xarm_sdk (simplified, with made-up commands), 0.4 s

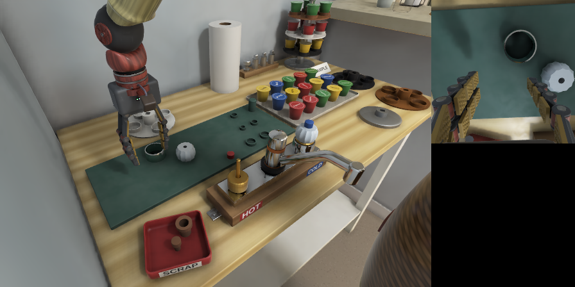R 653 309 86, 0 0 -100, -2 -100 0, 71. Camera 174 451 471, 63 -46 -62, -60 -80 -2
arm.set_servo_cartesian([652.9, 308.9, 86.4, -180.0, -0.2, -1.0])
arm.set_gripper_position(458)

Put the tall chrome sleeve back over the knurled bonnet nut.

arm.set_servo_cartesian([667.7, 300.6, 91.6, -179.9, -0.3, -1.1])
